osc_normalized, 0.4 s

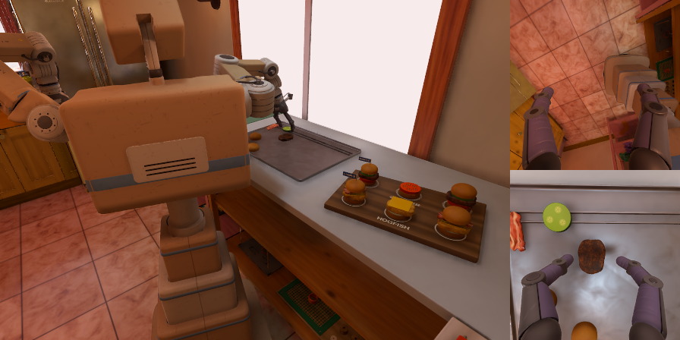R 429 -515 68, 11 -32 -94, -94 -35 1, 67, tips 0 -42 146, 0 41 147. L 330 371 209, 0 0 -100, 0 -100 0, 126, tips 0 75 146, 0 -74 147. Base. Camera -811 -58 572, 85 -20 -49, -26 -97 -5

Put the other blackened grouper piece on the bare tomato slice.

[0.024, 0.009, -0.031, 0.005, -0.001, 0.008, -0.06, 0.000, 0.000, 0.000, 0.000, 0.000, 0.000, 0.000, 0.000, 0.000, 0.000, 0.000, 0.000, -1.00, 0.000, 0.000, 0.000, 0.000, 0.000, 0.000, 0.000, 0.000, 0.000]
